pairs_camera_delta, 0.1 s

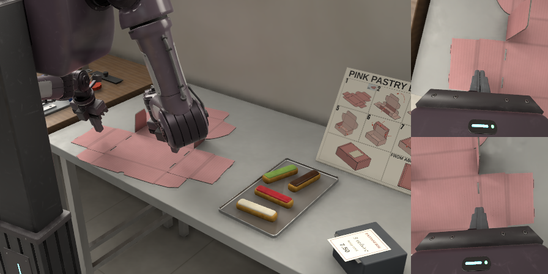R -93 34 1571, 19 68 71, 87 21 -44, 0. L -357 -31 1712, 19 68 71, 87 22 -43, 0. Base. Camera 836, -2 -88 -48

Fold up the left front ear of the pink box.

R: position x=-38 y=+30 z=-27 rotation rx=-0.1 ry=+0.0 rz=+0.1 | L: position x=-36 y=+30 z=-30 rotation rx=-0.1 ry=-0.2 rz=+0.1 grip=+5 | base forward=+0 left=+0 turn_left=+0.0
